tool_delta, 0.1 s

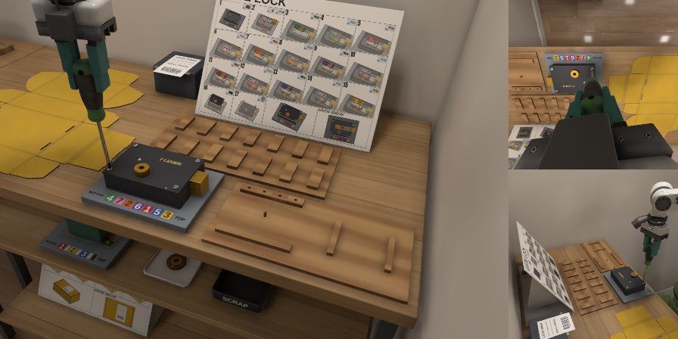R -242 290 604, 1 100 0, -98 1 17, 31. Base. Camera 1368, 2 60 80, 100 -4 0

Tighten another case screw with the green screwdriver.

R500500500500500499491 B500500500
